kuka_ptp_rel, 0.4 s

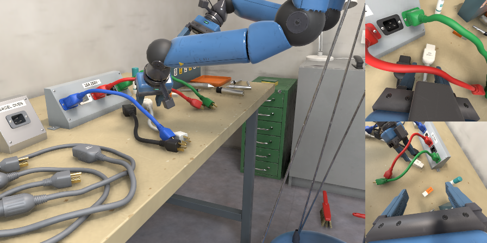R joints -4 6 99 39 -79 90, 545 -47 166, 34 64 -69, 92 -7 39, 94. L joints 11 -1 84 40 -56 -63, 541 183 36, 57 -43 -70, -61 -79 0, 48. Torso joints 768. Camera -82 947 291, 52 -79 -31, -84 -55 -1

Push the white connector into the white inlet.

R: PTP_REL {A1 -0.01, A2 -0.08, A3 0.16, A4 0.00, A5 -0.03, A6 0.02}
L: PTP_REL {A1 -3.54, A2 4.23, A3 -6.63, A4 0.22, A5 2.78, A6 -0.26}
L: GRIP(48.1)
